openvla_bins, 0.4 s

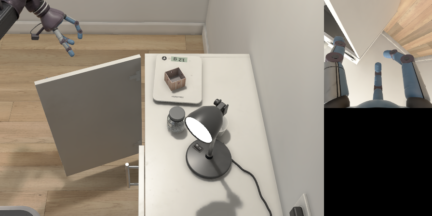R -329 -255 1529, 60 58 55, -4 -67 74, 73, tips 0 -88 145, 20 12 147, -20 12 146. Camera 1474, 3 -59 -81

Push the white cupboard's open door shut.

127 148 155 129 126 129 131 128 128 128 128 128 128 128 128 128
